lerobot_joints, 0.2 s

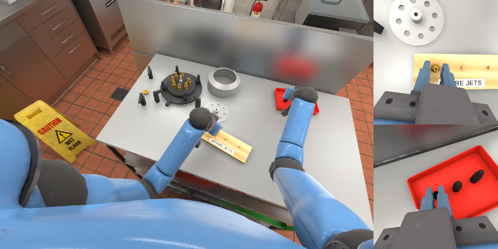R joints 14 32 72 0 -59 0, 757 -388 954, 68 -17 -71, -24 -97 0, 11. L joints -31 7 118 0 -96 0, 483 -26 961, 41 -25 -88, -51 -86 0, 24. Torso joints 696. Base. Camera 96 14 1606, 50 11 -86, 21 -98 0
{"right_j1.pos": 14.4, "right_j2.pos": 32.1, "right_j3.pos": 71.7, "right_j4.pos": 0.4, "right_j5.pos": -59.0, "right_j6.pos": -0.3, "right_grip.pos": 11, "left_j1.pos": -30.9, "left_j2.pos": 7.1, "left_j3.pos": 117.9, "left_j4.pos": 0.0, "left_j5.pos": -96.2, "left_j6.pos": 0.2, "left_grip.pos": 25, "t1.pos": 696.2, "forward.pos": 0.0, "left.pos": 0.0, "turn_left.pos": 0.0}

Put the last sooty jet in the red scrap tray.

{"right_j1.pos": 14.5, "right_j2.pos": 32.1, "right_j3.pos": 71.6, "right_j4.pos": 0.5, "right_j5.pos": -59.1, "right_j6.pos": -0.4, "right_grip.pos": 39, "left_j1.pos": -30.9, "left_j2.pos": 7.1, "left_j3.pos": 117.9, "left_j4.pos": -0.1, "left_j5.pos": -96.2, "left_j6.pos": 0.2, "left_grip.pos": 0, "t1.pos": 696.1, "forward.pos": 0.1, "left.pos": 0.2, "turn_left.pos": 0.0}
